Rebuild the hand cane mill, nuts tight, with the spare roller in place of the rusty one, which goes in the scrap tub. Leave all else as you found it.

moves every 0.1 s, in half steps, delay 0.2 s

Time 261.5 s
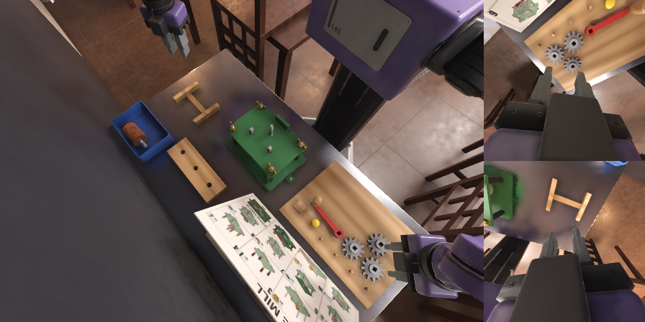C569 R448623375500600499406501535028e472579455 L575647240500600501503499600042e651601273

L511614486499482499500
L504592496497486500500
L501566499499490501500
L501536499499494501500
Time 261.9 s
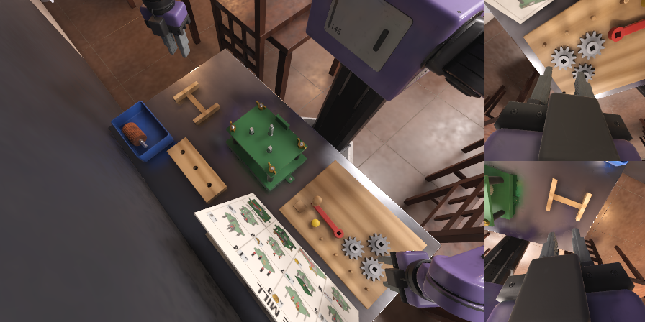C569 R448623375500600499406501535028e472579455 L577666236501600501493499600042e652602273

hold
hold
hold
L500510503
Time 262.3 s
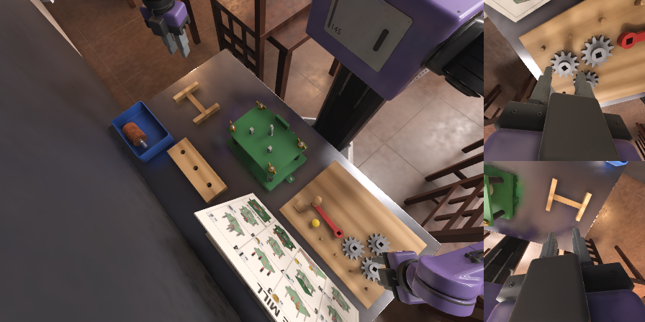C569 R448623375500600499406501535028e472579455 L577671236500600500490500600042e651602273

L500522503
L500532503500502500500
L500536500
L500536500
L500532500
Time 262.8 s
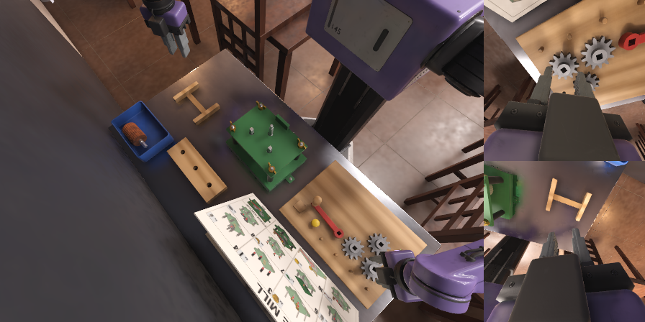C569 R448623375500600499406501535028e472579455 L577674236500600500491500600042e651602272

hold
L500510500
hold
hold
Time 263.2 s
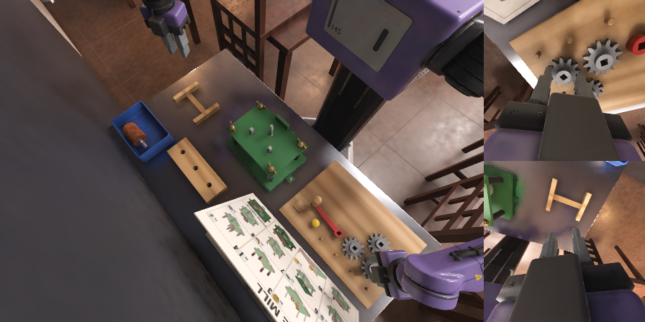C569 R448623375500600499406501535028e472579455 L577679236500600500491500600042e650601272

hold
L500498500500500500460
L500498500500500500460
L500498500500500500475
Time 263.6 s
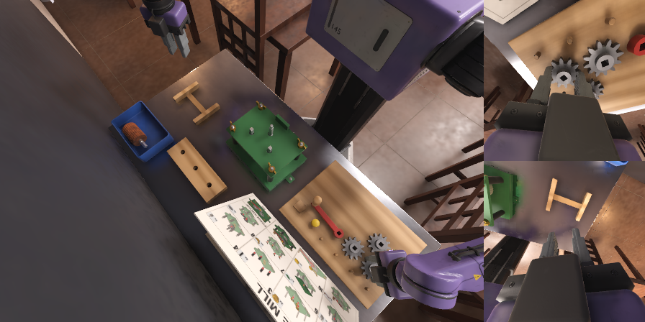C569 R448623375500600499406501535028e472579455 L577680236500600500491500600040e650601272

hold
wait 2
L501496501
L501484501
L500464500
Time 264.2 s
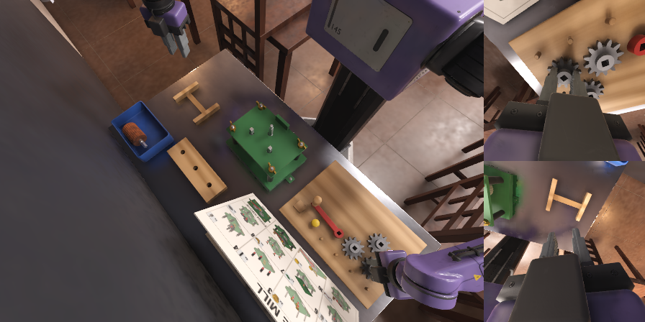C569 R448623375500600499406501535028e472579455 L577680236500600500491500600026e650601272

L499434501
L499404501
L497384503
L497372506
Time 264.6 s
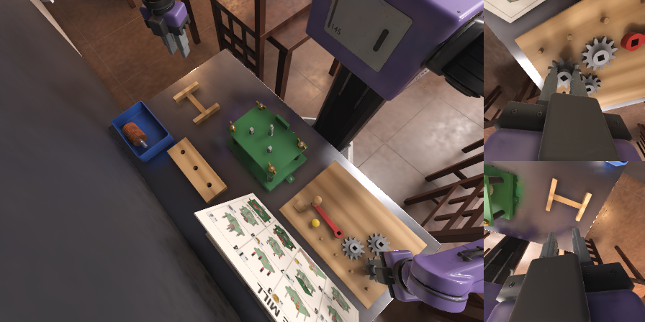C569 R448623375500600499406501535028e472579455 L577670236500600500491500600026e652603273

L491372514
L483374525
L467386544
L451398562
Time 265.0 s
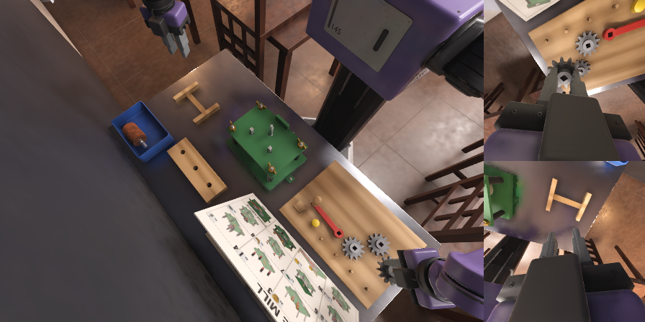C569 R448623375500600499406501535028e472579455 L576649238500600500491500600026e652602273

L439424580
L430446594
L424470603
L423484607
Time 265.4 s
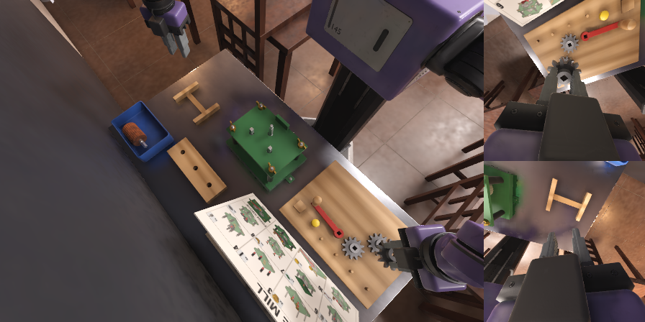C569 R448623375500600499406501535028e472579455 L567635250500600500491500600026e647595270

L423494607e437446481
L421498608e429446482
L420500610e421444485
L420500610e414442489
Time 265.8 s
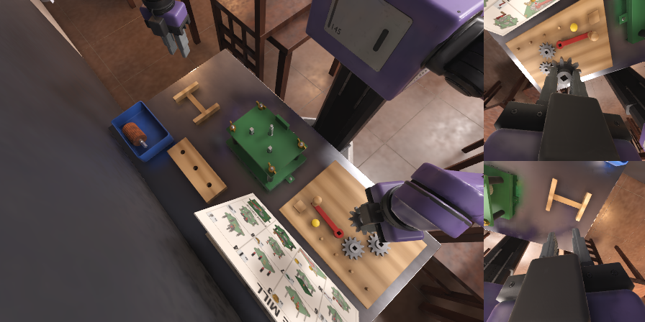C569 R448623375500600499406501535028e472579455 L554633268501600499491501600026e637585267

L420500610e405442495
L421498608e398444502
L421500608e391448509
L421498608e390450516
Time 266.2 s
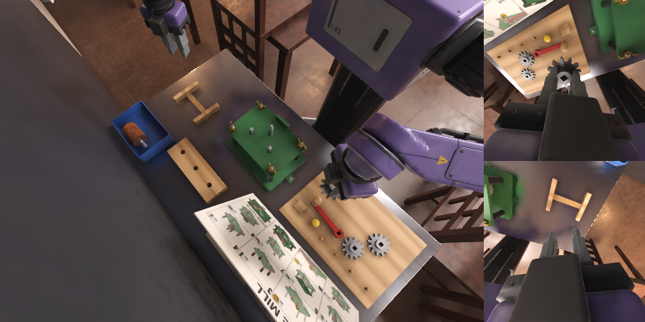C569 R448623375500600499406501535028e472579455 L540633286501600499491501600026e621575266

L421500608501498501500e388456523
L420500610e384460533
L420500610e384466541
L421500608e385472549
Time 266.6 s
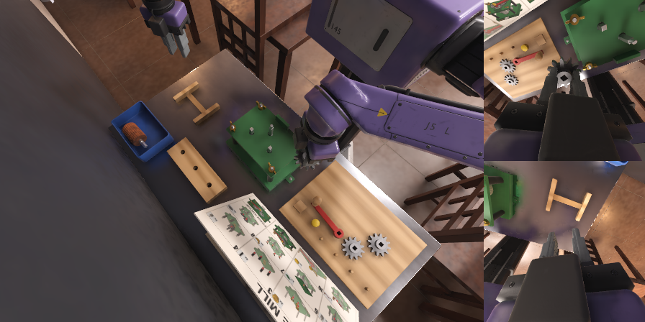C569 R448623375500600499406501535028e472579455 L527633304501600499490501600026e602567269

L424504603e395480550
L431512593e403490550
L450524569e428502538
L473530541e455510519
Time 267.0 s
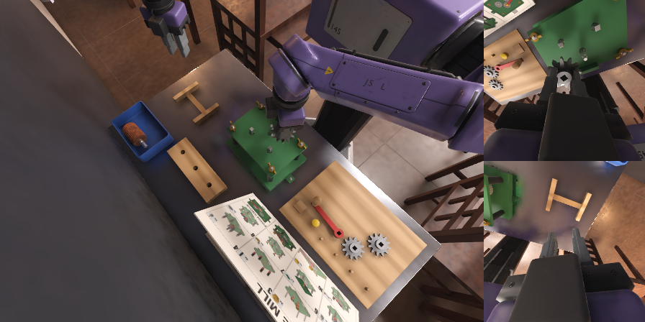C569 R448623375500600499406501535028e472579455 L514633322501600500490500600026e583563278

L489526517
hold
L501504501500500500500
hold
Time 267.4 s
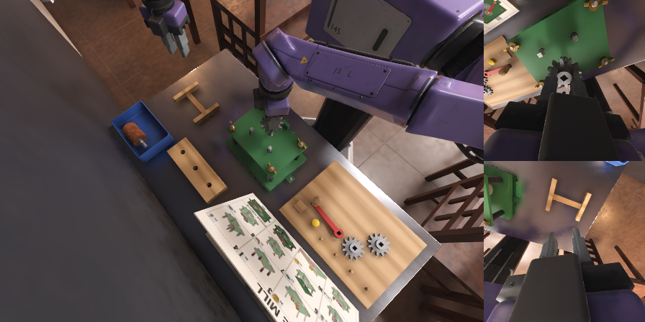C569 R448623375500600499406501535028e472579455 L510638327500600500490500600026e577564280

hold
hold
L499502499
L499506499
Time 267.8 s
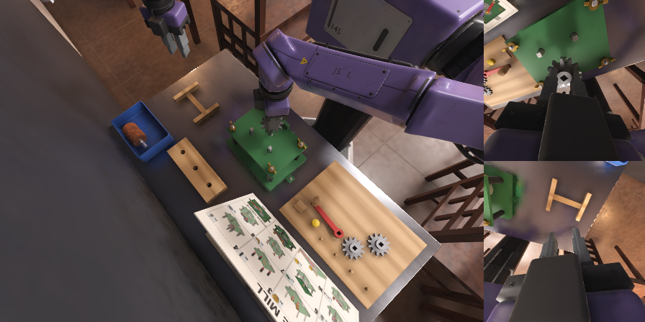C569 R448623375500600499406501535028e472579455 L510638327500600500490500600026e577564280

L499510499
L500512500
L500512500
L501512501
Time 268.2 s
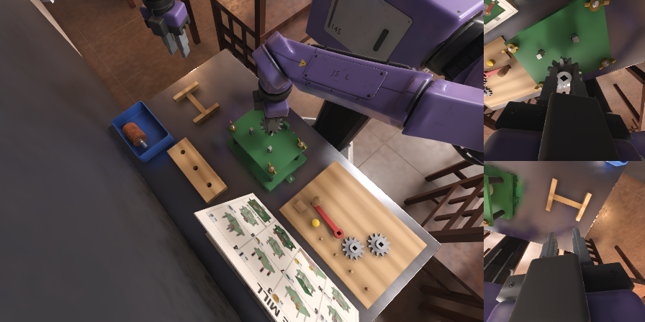C569 R448623375500600499406501535028e472579455 L510639327500600500490500600026e576565280

L501512501
L500512500
L500512500
L500510500
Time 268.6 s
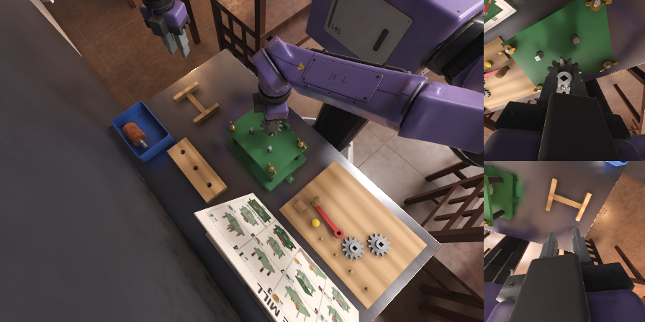C569 R448623375500600499406501535028e472579455 L510642327500600500490500600026e576565280

L501512501
L500512500
L500512500
L500512500
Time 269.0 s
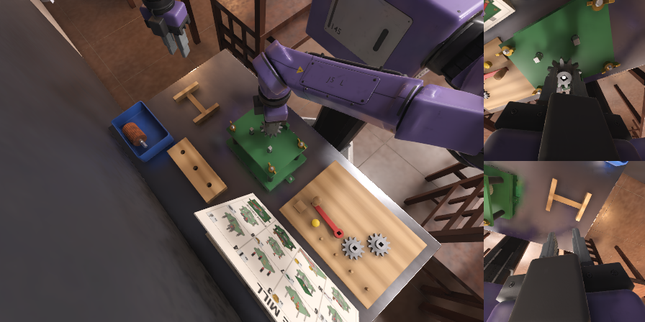C569 R448623375500600499406501535028e472579455 L510644327500600500490500600026e575566280

L500512500
L500512500
L500512500e496512496
L500512500
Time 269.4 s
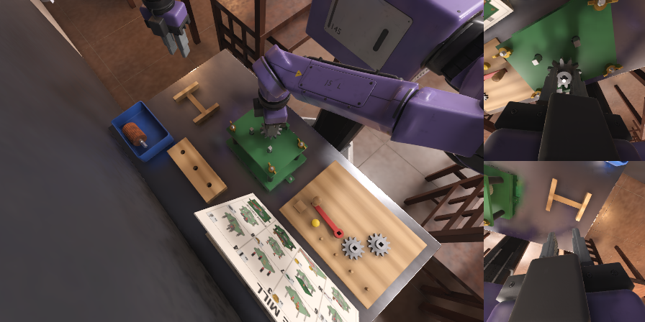C569 R448623375500600499406501535028e472579455 L510646327500600500490500600026e575567280

L500512500
L501512501
L501512501
L500512500
